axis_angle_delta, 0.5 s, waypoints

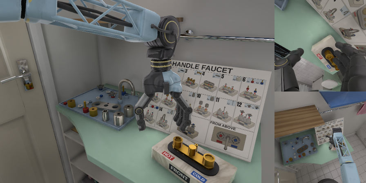R 665 -174 936, -2 -9 -100, 68 -73 5, 101, tips 0 -68 176, 30 56 178, 0 57 178, -30 58 178. Camera 249 -393 1250, 72 56 -40, 61 -79 -1

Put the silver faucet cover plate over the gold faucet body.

position: 0.9 8.3 -0.5; rotation: 0.09 0.02 1.00 13.5; gripper: 6.3; thumb: 0.0 1.8 0.0; index: 0.0 -2.2 0.0; middle: 0.0 -2.2 0.0; ring: 0.0 -2.2 0.0
